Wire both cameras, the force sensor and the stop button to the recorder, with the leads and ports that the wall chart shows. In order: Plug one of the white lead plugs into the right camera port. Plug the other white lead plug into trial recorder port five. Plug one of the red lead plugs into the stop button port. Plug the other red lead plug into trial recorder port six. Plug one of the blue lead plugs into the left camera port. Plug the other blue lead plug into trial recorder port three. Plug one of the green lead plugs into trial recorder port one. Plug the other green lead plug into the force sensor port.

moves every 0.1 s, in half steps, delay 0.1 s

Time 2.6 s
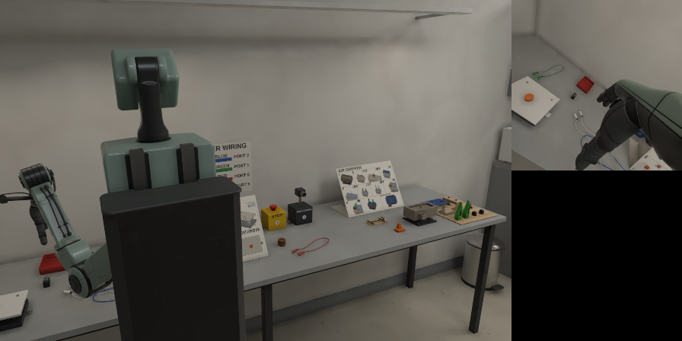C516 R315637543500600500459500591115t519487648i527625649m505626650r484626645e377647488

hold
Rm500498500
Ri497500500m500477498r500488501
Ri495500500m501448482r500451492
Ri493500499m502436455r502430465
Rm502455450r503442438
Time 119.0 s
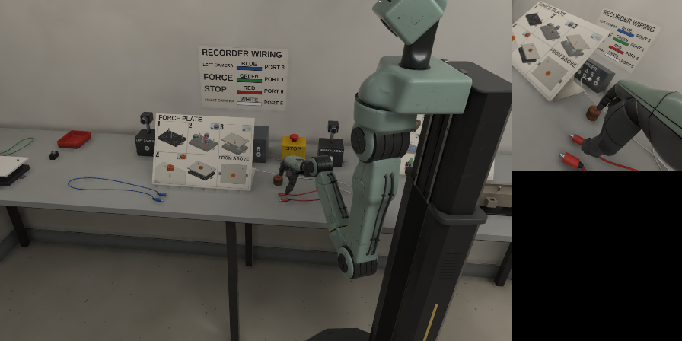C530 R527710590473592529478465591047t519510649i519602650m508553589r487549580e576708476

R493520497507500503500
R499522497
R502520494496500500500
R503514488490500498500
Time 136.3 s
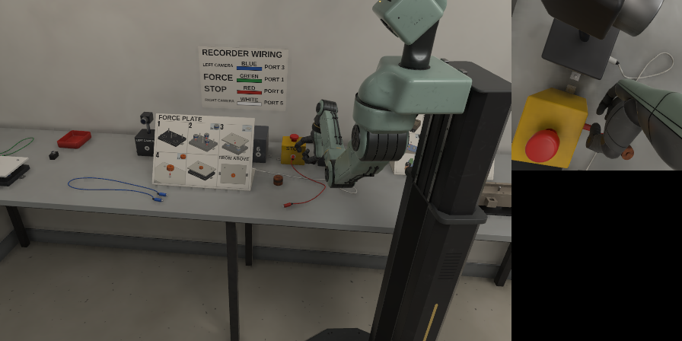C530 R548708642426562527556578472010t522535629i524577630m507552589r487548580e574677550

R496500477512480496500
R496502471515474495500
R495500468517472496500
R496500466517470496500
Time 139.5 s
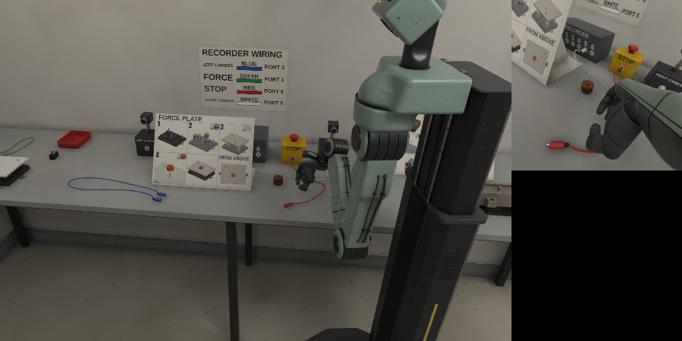C530 R542713583468594486484509598011t522534629i524578630m507552589r487548580e575707492

R494504465513470490500
R493504467512474492500
R496504473509476493500
R497502481507482494500
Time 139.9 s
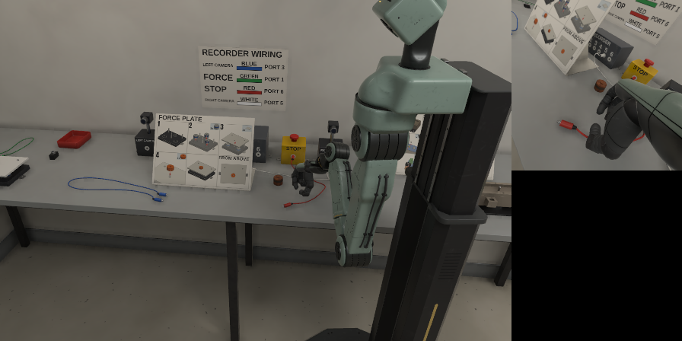C530 R541714576478597490463502593011t522534629i524578630m507552589r487548580e575708485

R497500490503490497500
hold
R501502498500498500500
hold
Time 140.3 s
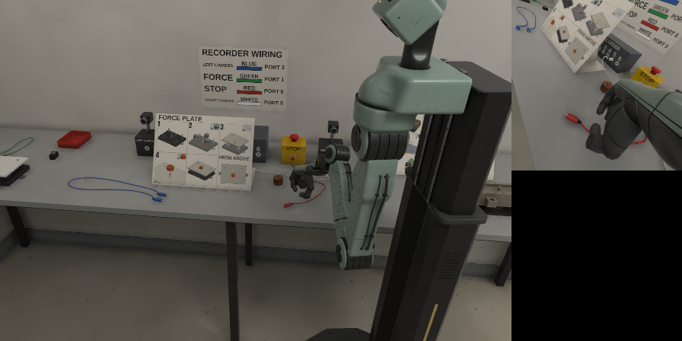C530 R541714573482598491454500589011t522534629i524578630m507552589r487548580e576708483

R500500500
hold
hold
hold
R491506494
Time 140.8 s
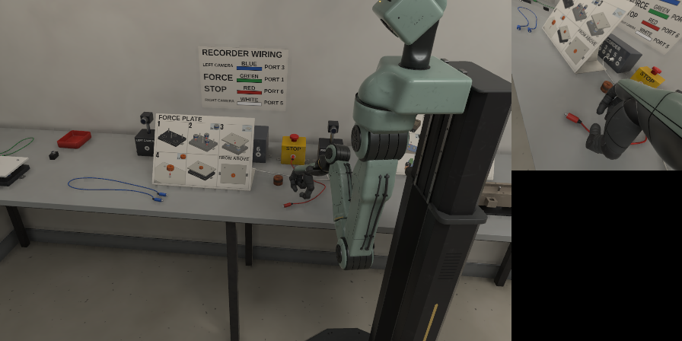C530 R541714573482598491454500589011t522534629i524578630m507552589r487548580e576708483

R481512488
R467522481
R460530476
R467530481
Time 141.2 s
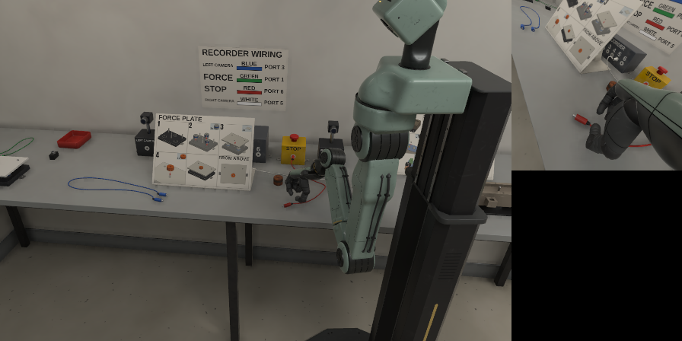C530 R535718570482598491454500589011t522534629i524578630m507552589r487548580e576708480

R479526487
R491522494
R499520497
R500516500
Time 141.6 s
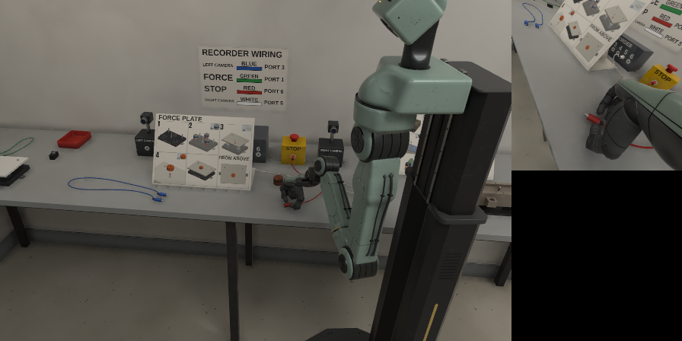C530 R532724568482598491454500589011t522534629i524578630m507552589r487548580e577708474

R500510500
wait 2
Rt500503500i500497500
Rt500505500i500495500
hold
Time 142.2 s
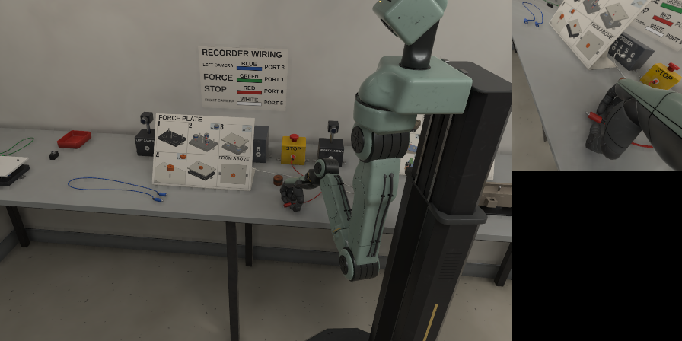C530 R532725568482598491454500589010t522535628i524578630m507552589r487548580e577708473

Ri501495501
R498504499t500501501i501495501
Ri501495500
R501504498t500501501i500495500
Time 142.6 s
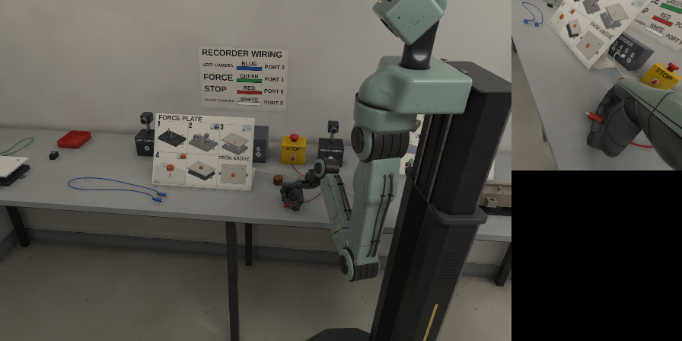C530 R531725568482598491454499589003t522540628i524572631m507552589r487548580e577708473

Rt500499500i500499499
R501502498t500502499i500496498m500500498r500501498
Rt501505497i501494496m501500496r500500496
R500504500t501507497i501493496
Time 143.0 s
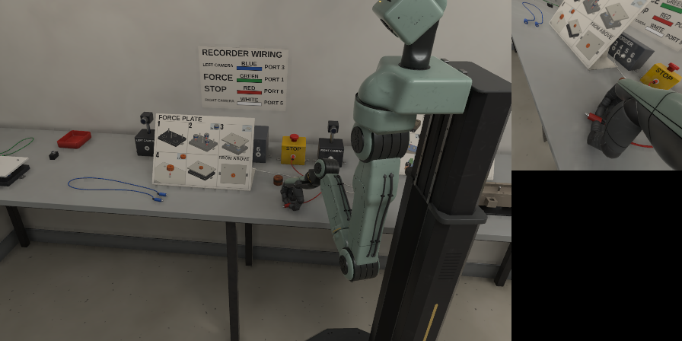C530 R532725568482598491454500589001t522540628i524569630m508552588r487549578e577708473

Rt501508497i502492496m500500496r500500496
Rt500507498i501493498m500500496r500500497
Ri501493497m500500496r500500497
Ri501493497m500500496r500501497
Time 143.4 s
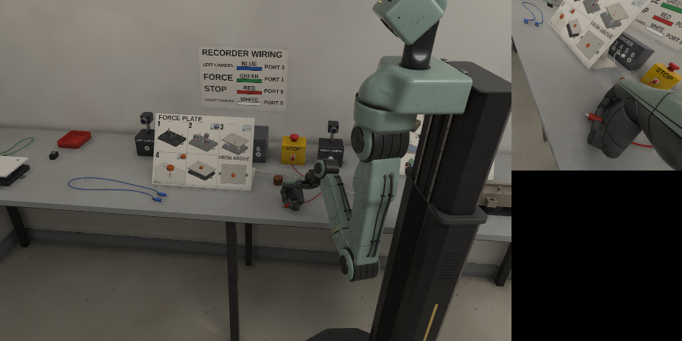C530 R532725568482598491454499589000t522541627i525568630m508552582r487548574e577708473

Rm500500496r500501497
Rm500500496r500501497
hold
Rm500501498r500501498
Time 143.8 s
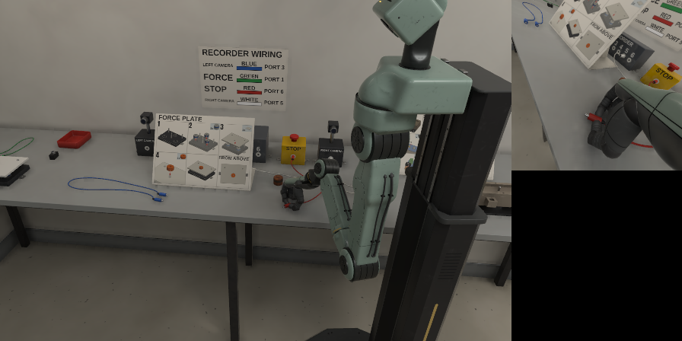C530 R532725568482598491454499589000t522541627i525568630m508552577r487549570e577708473

R500500500
R500494500
R500484500t501506498i501494497m500501499r500502499
R503472503499502502500t501503499i500496499
R506464511497508503500i500497499m500501500
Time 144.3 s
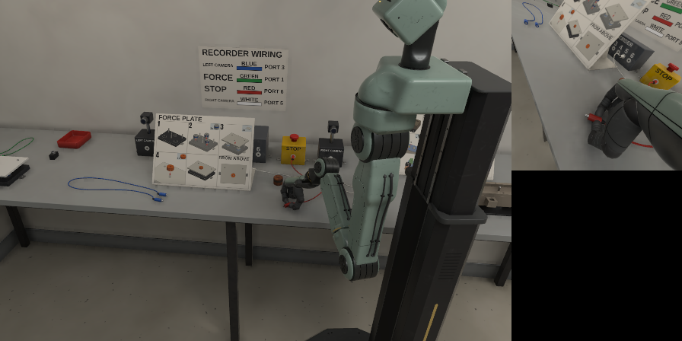C530 R532724568482598491454500589001t522541628i525568630m508553576r487551568e577708474

R512458520496516505500t501503499m500500501
R517456528495522507500r500499501
R523458535493528508500
R525460540490532509500
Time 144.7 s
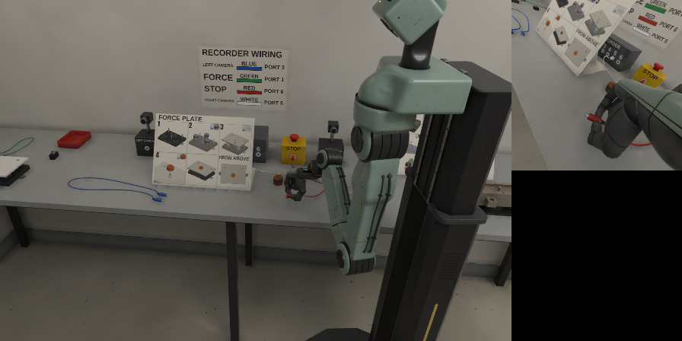C530 R534715572477597491464500593001t522540628i524568631m508554576r487552568e575708480

R526460544492534510500
R525462546492534510500
R523464546490534509500
R520466547490534509500
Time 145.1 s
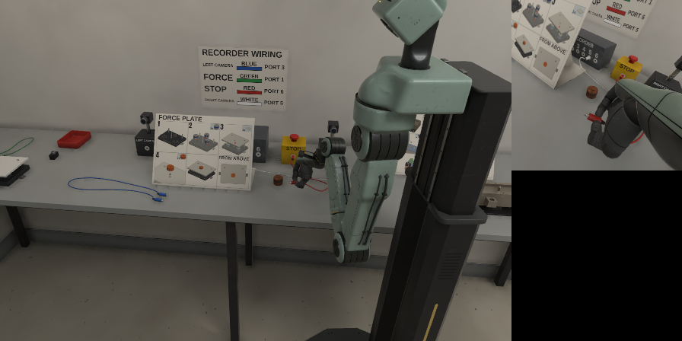C530 R539706581467594491489505599001t522540628i524568631m508554576r487551568e574707491

R518468548491532512500
R515470549489532511500t501504498i501495497
R513474550489534511500t501504499i501496498r500501499
R507478552489532511500
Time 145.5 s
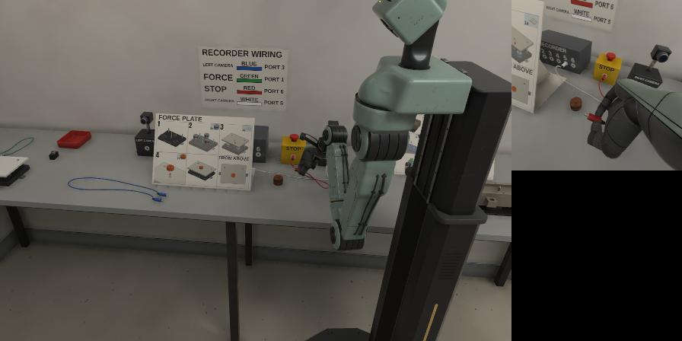C530 R543699592457590493513514598001t522540628i524568631m508554576r487551568e574704504

R503482553487532510500i501496498
R497484552487532510500t501506497i501495497
R493486551487532512500i501494497
R489490549485532511500t501507497i501493497
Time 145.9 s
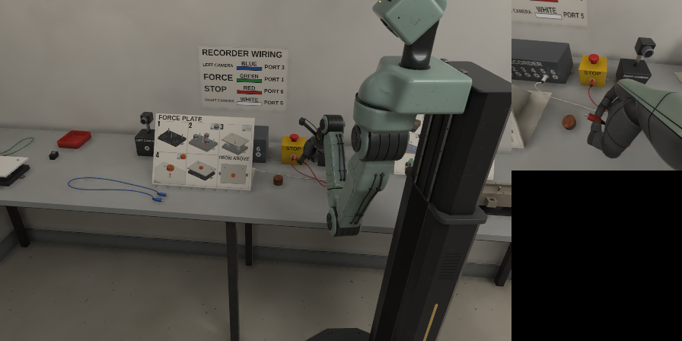C530 R543695604448586496535525590001t522541628i525568631m508554576r487552567e572700516

R483494549485532511500t501508497i501492496
R475498546485530511500
R471500542485530511500t501509497i502491496m500500499
R466504538485530511500
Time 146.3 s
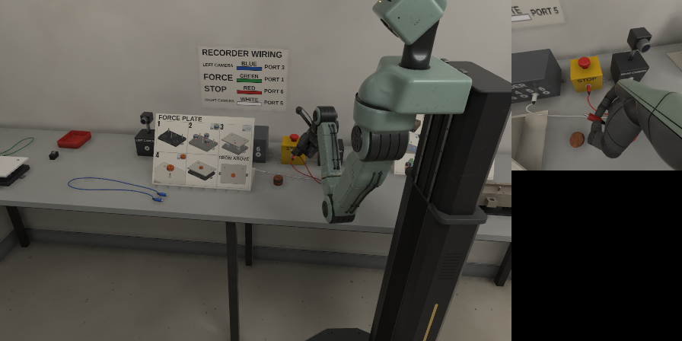C530 R539693615440580499552540576001t522541628i524568630m508554576r487552567e569695526

R458506535483530511500
R455508534482530512500
R452512530482530512500
R449514525483528511500
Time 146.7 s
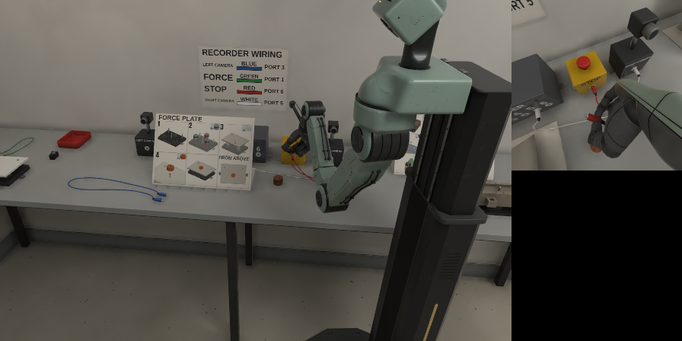C530 R530694623433574504563554556000t522541628i525568631m508554575r487552567e564689534

R446516522483528511500
R445518519482530512500
R444522517484530513500
R445526513484530513500
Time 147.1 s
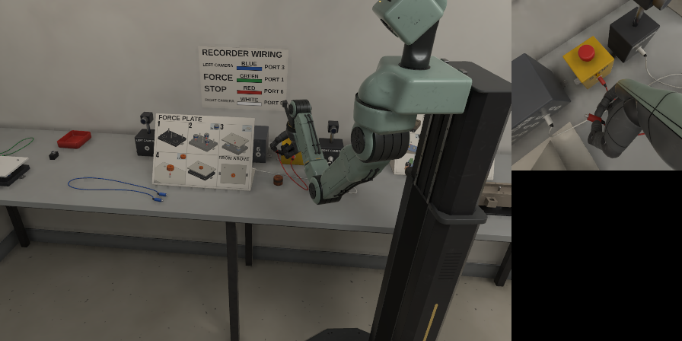C530 R518698629428569509568566532000t522541628i525568631m508554575r487552567e559684539

R447528509483530515500
R449532504483528515500
R451538498485528516500
R459540495487526516500
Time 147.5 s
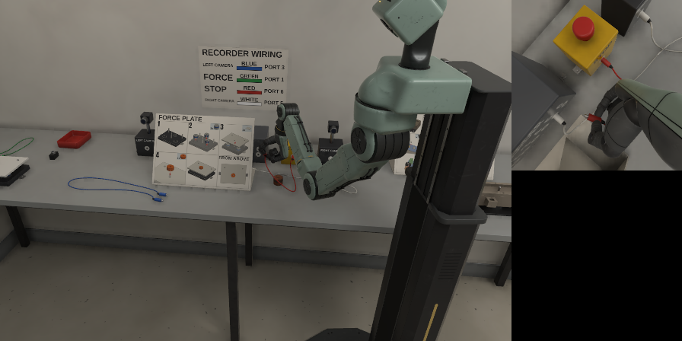C530 R506704632424563517564576508000t522541628i525568631m508554575r487552567e554682541

R467540491488524515500
R475532492491518512500
R485522494494512509500
R493512495498506506500t502507497i500493496
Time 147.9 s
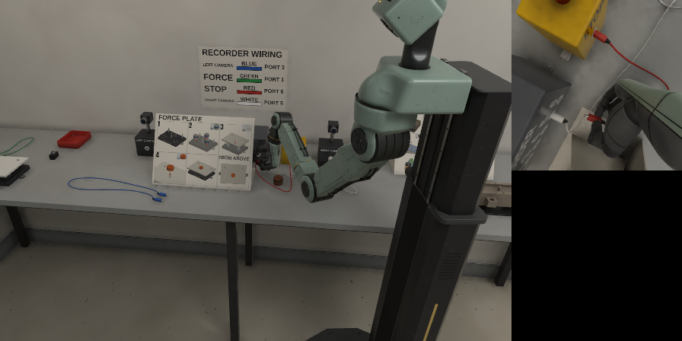C530 R497713631421556526555583489000t522541628i525568631m508554575r487552567e553684538

Rt502505498i500495497
R500500500t502504499i501496498m500500501
R500500500500500500500i501496498
Rr500499501
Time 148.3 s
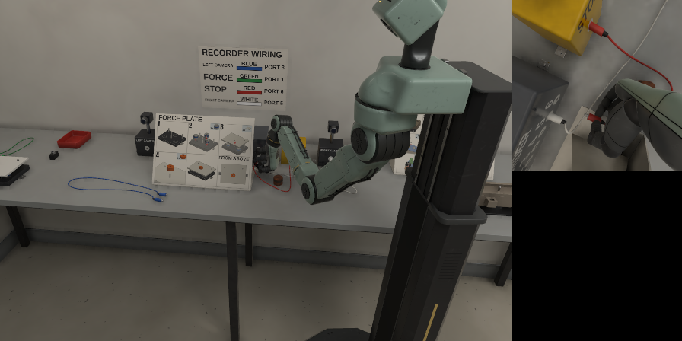C530 R497714630421555528553584488001t523541629i525568631m508554575r487552567e553684538

hold
hold
hold
R500500504
R502500512
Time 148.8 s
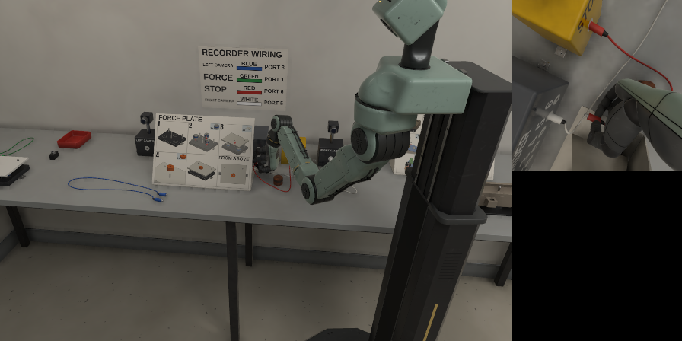C530 R497714630421555528553584488001t523541629i525568631m508554576r487551568e553684538

R503500520
R504502529
R505504536
R505502541500502500500t501505498
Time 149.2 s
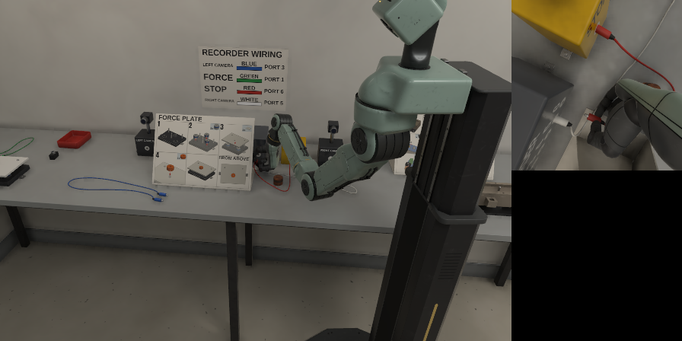C530 R497714636421555527553584488001t523541629i525568631m508554576r487551568e553680542

R506502539t501506497i501495497
R505502532t501507497i501494497r500500499
R505500521t501508496i501493496
R503500514t501507497i501494497r500501499
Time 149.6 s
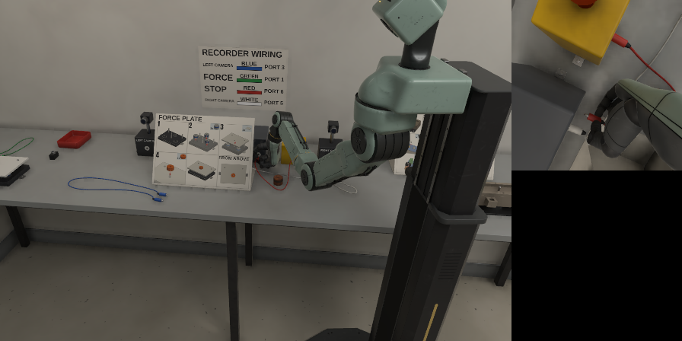C530 R498715644421554528553584487001t523541628i525568631m508554576r487551568e552675548

Rt501504498i501496498
hold
Rr500500501
Ri500496498
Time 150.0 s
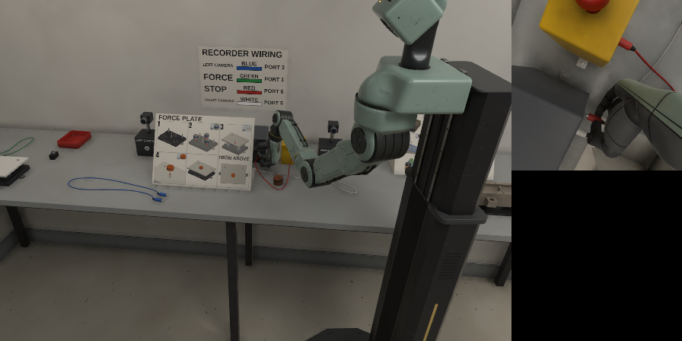C530 R499715645421554528553584487001t523541628i525568631m508554576r487552567e552674548

hold
hold
hold
R499500502
R500498506
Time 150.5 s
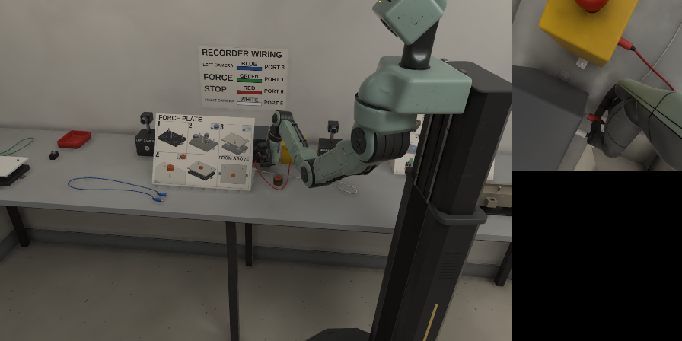C530 R499715645421555528553584487001t523541628i524568631m508554576r487552568e552674548

R501498509
R503500510
R502500507
hold
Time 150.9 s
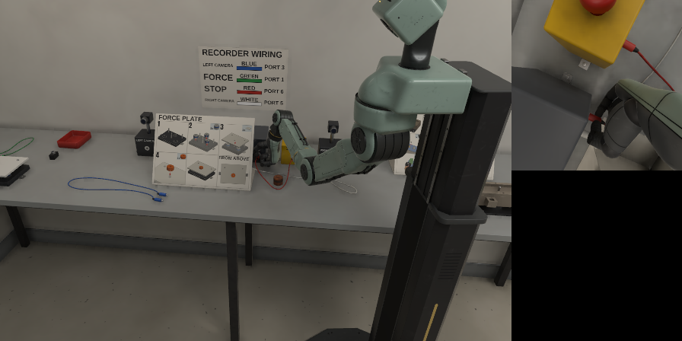C530 R499715647421555528553584487001t522541628i524568631m508554576r487552568e552673550

Ri501495498
Rt501506498
Rt501508497i501492496
Rt502512494i503488493m500500501r500499500
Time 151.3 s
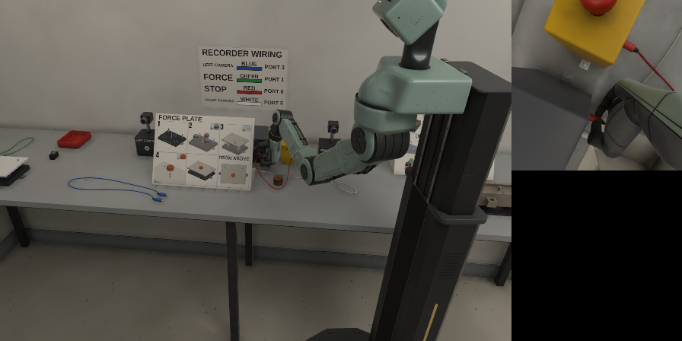C530 R499715647421555528553584487001t522541628i524568631m508554576r487552568e552673550

R499498504499500502500t502516492i503484491
R500498506497502501500t503517492i503484490m500500499
R500496511497504503500i501483490m500500499r500500499
R499496513495504502500
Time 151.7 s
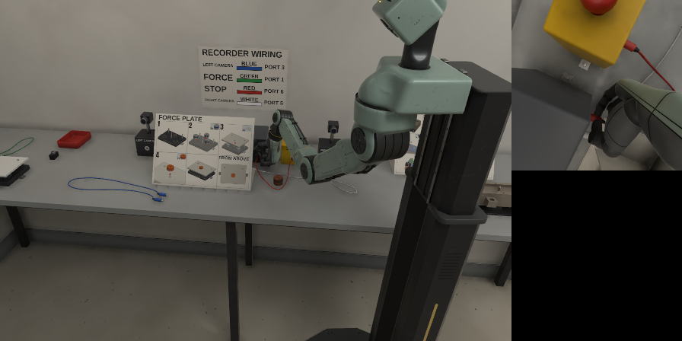C530 R499715647421554528552584485000t522543628i526568631m508554576r487551568e552672550

R501496513493504502500
R500496515493504502500
R502496518495504502500
R501496520494504504500
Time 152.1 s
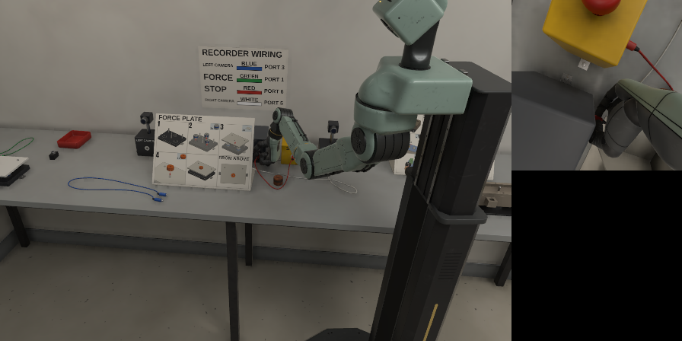C530 R499715648421554528550584479000t521543628i525568631m508554576r487551567e552669553

R501494524494504504500
R500496522496504500500
R501496524
R501496526
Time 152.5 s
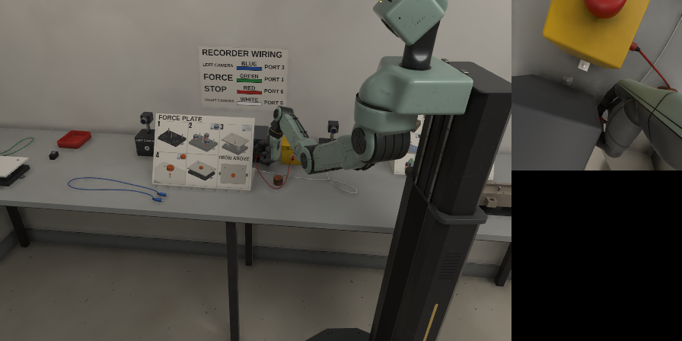C530 R499715650421554528548584474000t519543627i525568631m508554576r487551567e552665556

R500498528
R500504504500500500500
hold
hold
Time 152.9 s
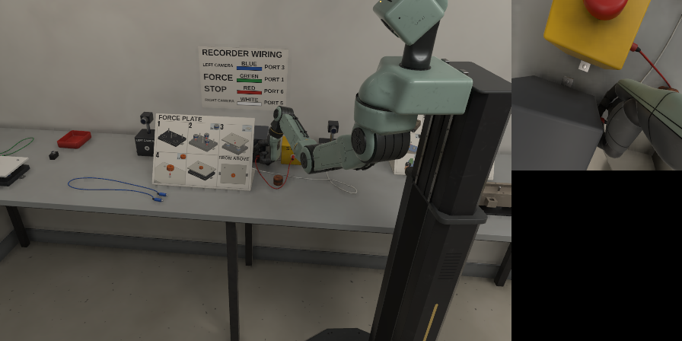C530 R499715650421554529548584474000t518543627i525567631m508554576r487551567e552665556

hold
R500502504
R499502504
hold
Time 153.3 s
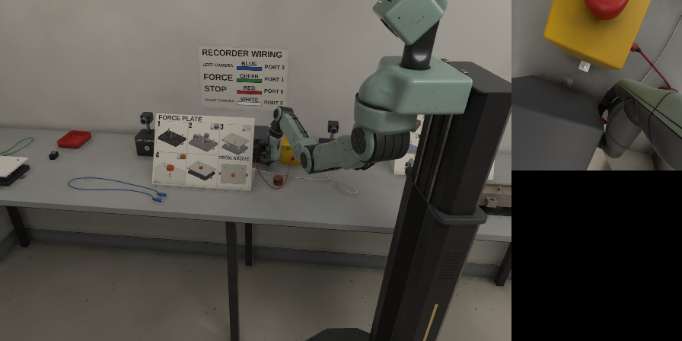C530 R499715650421554529548584474000t518543627i525567631m508554576r487551567e552665556

R498502499
R497502497t506516492r500501500
R498502495
R498502493
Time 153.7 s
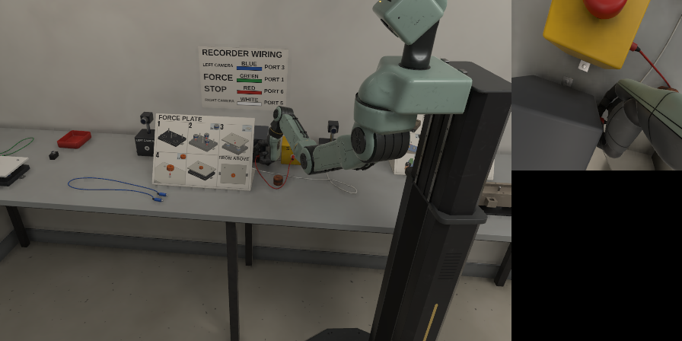C530 R499715650421554529548584474000t519543627i525567631m508554576r487552567e552665556

hold
hold
R499502497t504512494i502487493
R499502502t501504498i500495498
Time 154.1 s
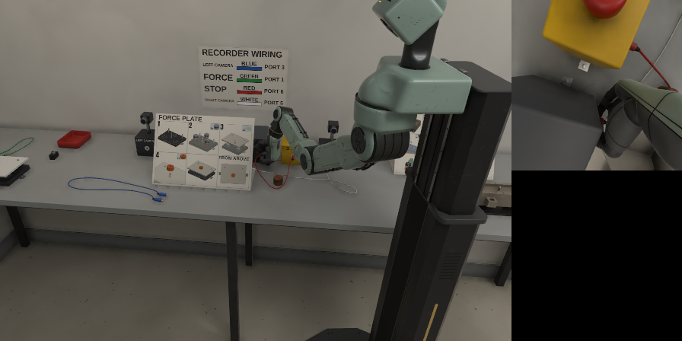C530 R499715650421554529548584474000t519543627i525567631m508554576r487552567e552666555

Rt500499500i499500500
R499502504i499501500
R501502503t501500500
Rt501500500i500501500
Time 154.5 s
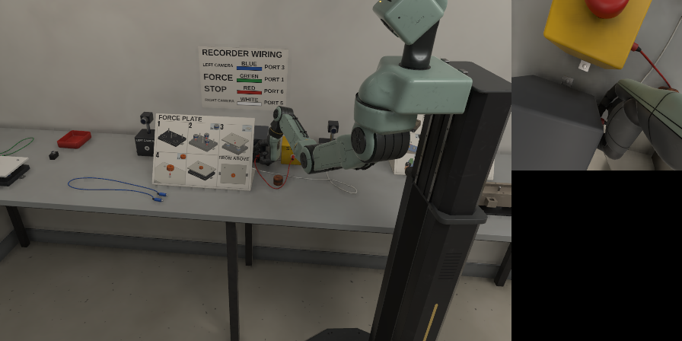C530 R499715650421554528548584474001t518541627i525569631m508554576r487552567e552665556

R503500499t501497500i500503500
R505496498t502493500i499509499m500499504r500498503
R511492494t503492501m500500507r500497507
R515488489t503496501i499505500m500500507r500497508
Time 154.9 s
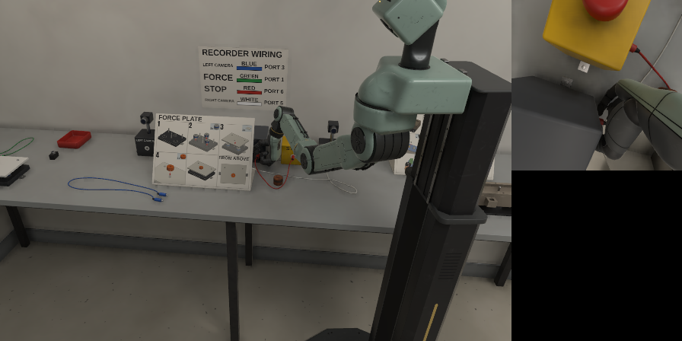C530 R500715650421555528549583474009t520536627i525575630m508553578r487551569e552665556

R518488481t502501501i499501500m500500507r500499507
R517486474m500499506r500500505
R514486465t500502500m500499505r500500504
R514488454
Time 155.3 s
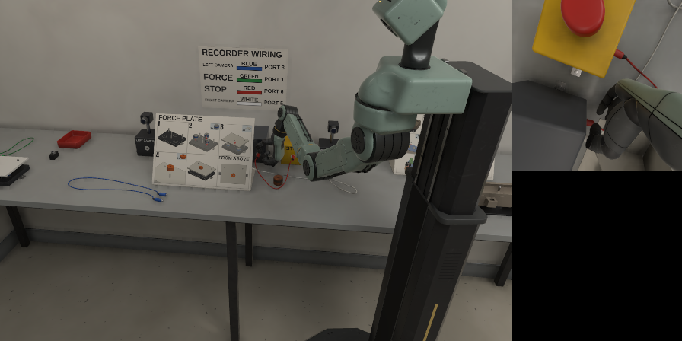C530 R504712645421555529549583474011t522535629i524578630m508553587r487549578e555670552

R510490448
R506492453
R503496465
R502498477
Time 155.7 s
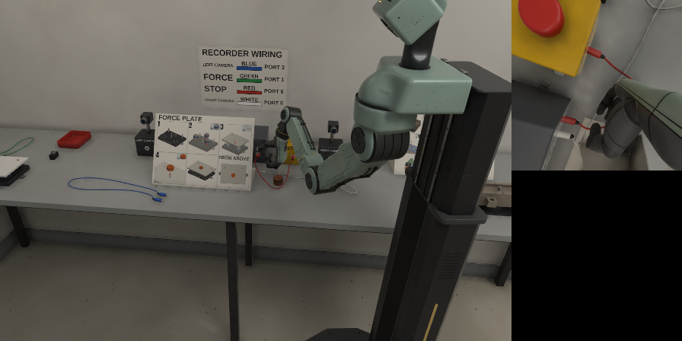C530 R506709635421555529549583474010t522535629i523578630m508552589r487549580e556679545

R500498489
hold
hold
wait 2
R507494498503500499500t500496500i499504500
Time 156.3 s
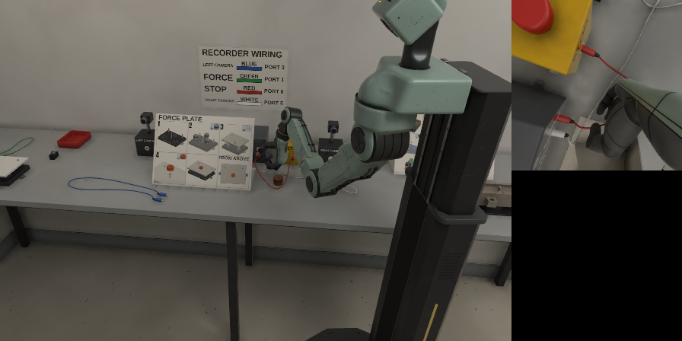C530 R506709633421555528548584474010t522535629i523578630m508552589r487549580e557681543

R517486494508500497500t500492500i499508500
R530474488514498492500t500490500i499510500
R541466482519498490500t499489504i498510504
R554462472524500488500t496489510i498509508
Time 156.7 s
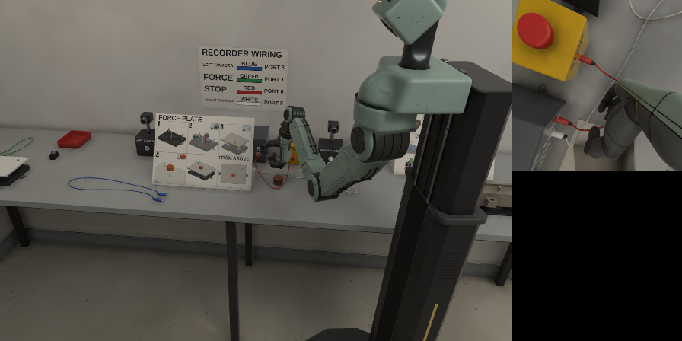C530 R511705631423555532552583481023t522526629i522587630m508552589r487549580e558683540

R563458465527500485500t497489514i498507512
R570460459528502483500t499491514i499510515
R571466455528504483500t501494510i499507511
R564472457526504484500t503497505
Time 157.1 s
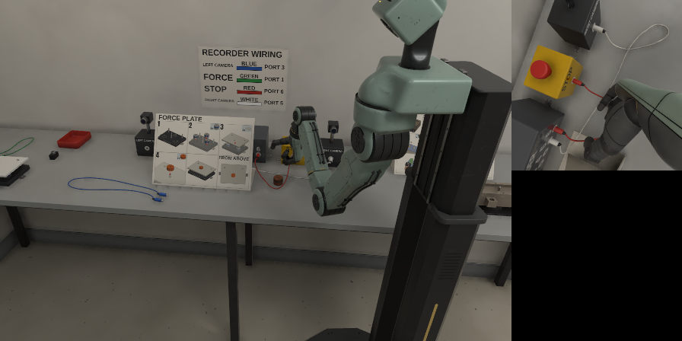C530 R526696624430556544561579497044t519513645i520600648m508552589r487549580e562691530

R553476463522502487500
R538484474515502489500
R526490484509502493500t501499500
R511496494t498499500
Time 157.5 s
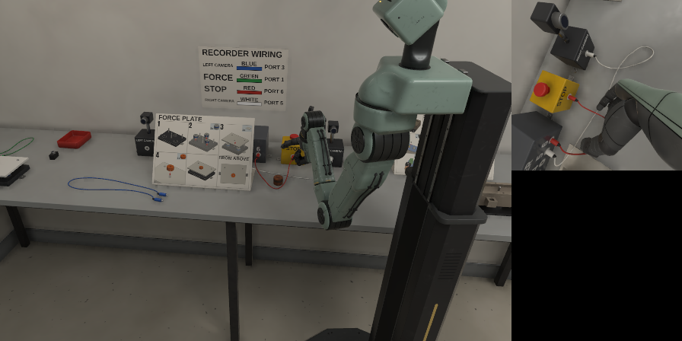C530 R536692617436555553569572507046t522511649i519602650m508552589r487549580e565698520

hold
hold
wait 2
R501494498
R501484498e499484497
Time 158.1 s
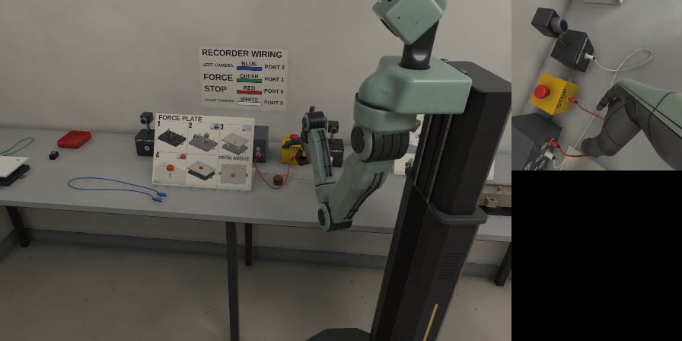C530 R537691616437555554569572507047t520511649i519602650m508552589r487549580e566698518

R500474500e499472497
R500464500e499464497
R500456500e499460502
R500446500e497454507
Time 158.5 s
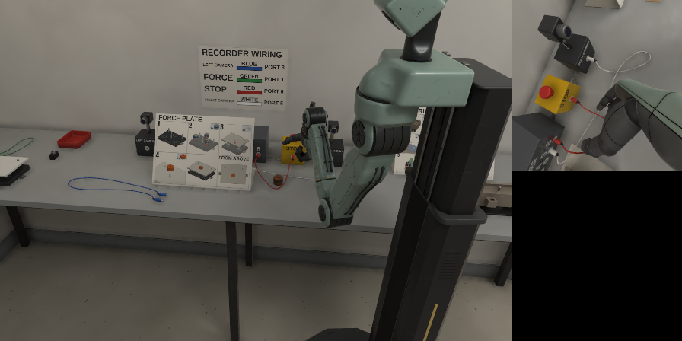C530 R537686616437555554569572507047t520511649i519602650m508552589r487549580e566693519

R500454500e499458504
R500460500e500460500
R500460500e498460499
R500458500e500460500
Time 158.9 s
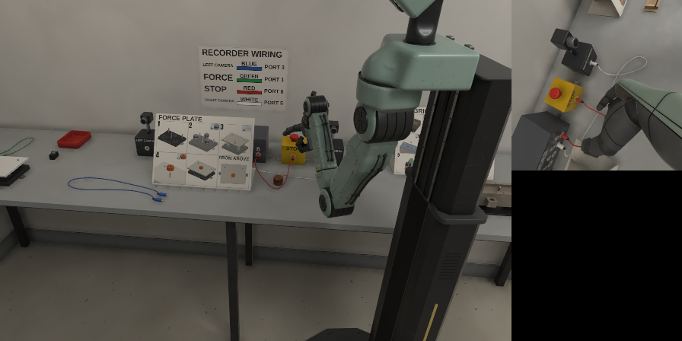C530 R537676616437555554569572507047t520511649i519602650m508552589r487549580e566684519

R500460500e499460497
R500460500e499460497
R500458500e498460499
R500458500e499460502
